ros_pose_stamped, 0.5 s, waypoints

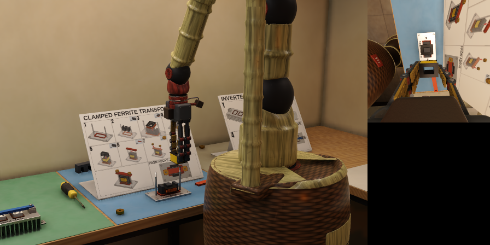R 418 -85 940, 1 -1 -100, 93 -35 1, 51. Base. Camera -587 1155 1420, 60 -76 -23, -78 -62 0
pose: {position: {x: 0.4178, y: -0.0849, z: 0.9400}, orientation: {x: 0.823, y: 0.568, z: -0.001, w: 0.008}}
gripper: {position: 0.0514}
base: {forward: 0.0000, left: 0.0000, turn_left: 0.000}

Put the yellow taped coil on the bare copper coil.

pose: {position: {x: 0.4283, y: -0.0403, z: 0.8823}, orientation: {x: 0.819, y: 0.574, z: 0.003, w: 0.002}}
gripper: {position: 0.0466}
